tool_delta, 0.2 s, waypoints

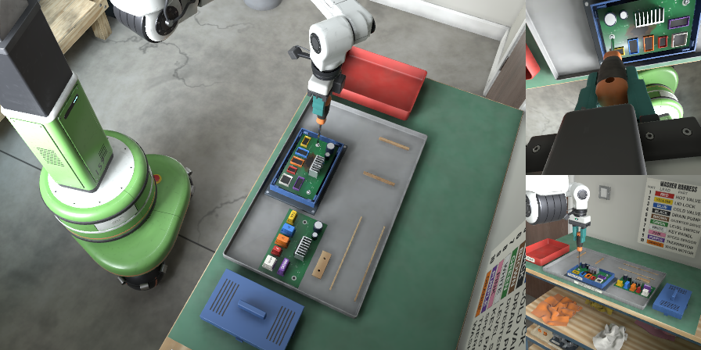R 143 980 782, 2 100 -1, -44 0 -90, 31. Base. Camera 1187, -1 86 51, 100 1 0

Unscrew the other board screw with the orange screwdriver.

R500498500499500558469 B500500500
